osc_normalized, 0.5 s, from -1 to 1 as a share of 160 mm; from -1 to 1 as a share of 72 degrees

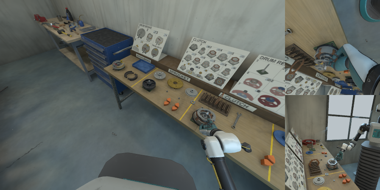R 431 -357 81, 98 -14 -15, -13 13 -98, 0, tips 15 40 124, 17 51 126, 7 45 63, -10 43 56, -22 42 51. Base. Camera 69 7 678, 65 10 -75, 15 -99 0

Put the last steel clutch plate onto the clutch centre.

[0.002, -0.001, -0.102, 0.000, 0.004, -0.001, 0.99, 0.000, 0.000, 0.000, 0.000, 0.000, 0.000, 0.000, 0.000, 0.000, 0.000, 0.000, 0.000, 0.000, 0.000, 0.000, 0.000, 0.000, 0.000]
